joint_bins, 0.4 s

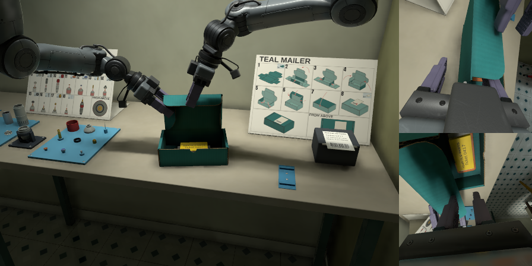R joints 12 48 -57 120 -55 -38 38, 249 -103 200, 3 40 -91, -100 8 0, 30. L joints 5 13 -29 80 -67 -22 -6, 320 -36 149, -10 -76 -64, -99 13 0, 70. Torso joints 728. Base. Camera -628 -66 543, 89 -6 -46, -8 -100 -2

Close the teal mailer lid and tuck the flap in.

128 128 128 128 128 128 128 81 122 147 141 140 122 140 135 189 128 128 128 128
